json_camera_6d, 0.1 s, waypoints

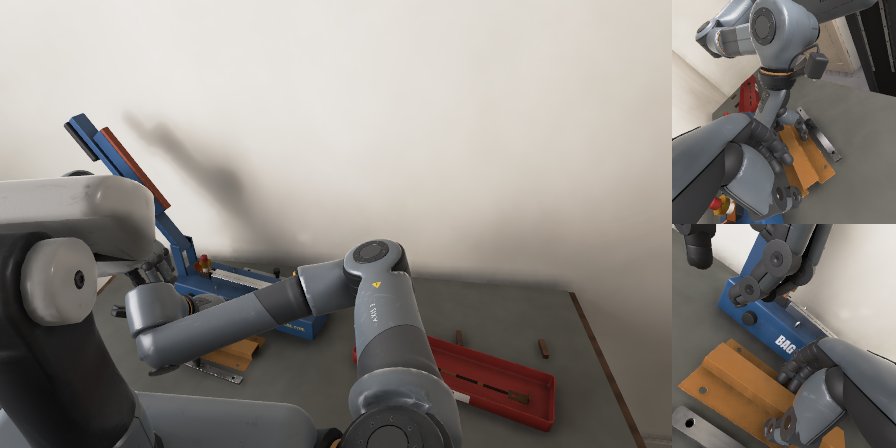R -255 226 843, 4 81 59, 35 -56 75, 42, tips 17 18 123, 26 76 124, 6 76 125, -13 41 66. L -366 132 833, 7 85 53, -92 -15 35, 25, tips 17 -26 124, 25 -68 125, 6 -67 125, -13 -40 66. Camera 673, -2 -84 -55
{"right": {"position": [-0.255, 0.226, 0.843], "rotation": [-0.934, -0.179, 0.308, 0.354, -0.561, 0.748], "gripper": 0.042, "thumb": [0.017, 0.018, 0.123], "index": [0.026, 0.076, 0.124], "middle": [0.006, 0.076, 0.125], "ring": [-0.013, 0.041, 0.066]}, "left": {"position": [-0.366, 0.132, 0.833], "rotation": [-0.376, 0.513, -0.771, -0.924, -0.145, 0.354], "gripper": 0.025, "thumb": [0.017, -0.026, 0.124], "index": [0.025, -0.068, 0.125], "middle": [0.006, -0.067, 0.125], "ring": [-0.013, -0.040, 0.066]}}

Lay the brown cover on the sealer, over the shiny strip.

{"right": {"position": [-0.254, 0.227, 0.844], "rotation": [-0.934, -0.178, 0.310, 0.355, -0.562, 0.747], "gripper": 0.020, "thumb": [0.016, 0.029, 0.124], "index": [0.025, 0.065, 0.124], "middle": [0.006, 0.063, 0.125], "ring": [-0.013, 0.040, 0.065]}, "left": {"position": [-0.366, 0.132, 0.833], "rotation": [-0.377, 0.513, -0.771, -0.924, -0.145, 0.355], "gripper": 0.025, "thumb": [0.017, -0.026, 0.124], "index": [0.025, -0.068, 0.125], "middle": [0.006, -0.068, 0.125], "ring": [-0.013, -0.040, 0.066]}}
